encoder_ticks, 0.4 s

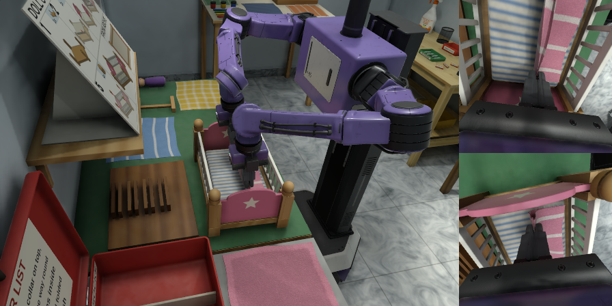R joints 100 2 79 81 -44 -99 21, 443 90 121, -9 1 -100, -99 8 9, 3. L joints 125 59 49 110 78 94 -80, 457 283 119, -9 1 -100, -99 8 9, 3. Torso joints 674. Base. Camera 734 933 793, -24 -73 -63, -96 27 5
3180,2075,2950,2969,1552,926,2284,3,3467,2719,2603,3304,2936,3115,1138,3,674,0,0,2048

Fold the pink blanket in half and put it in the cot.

3165,2067,2946,2936,1554,923,2259,0,3444,2693,2607,3269,2950,3107,1127,5,674,0,0,2048
